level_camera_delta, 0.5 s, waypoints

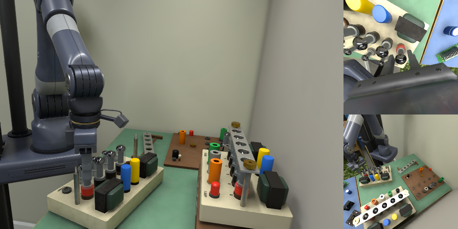R -187 331 569, 0 100 0, 28 0 -96, 37. Base. Camera 1255, 2 29 96, 100 -7 0

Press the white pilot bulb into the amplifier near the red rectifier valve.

R507451508 B500500500
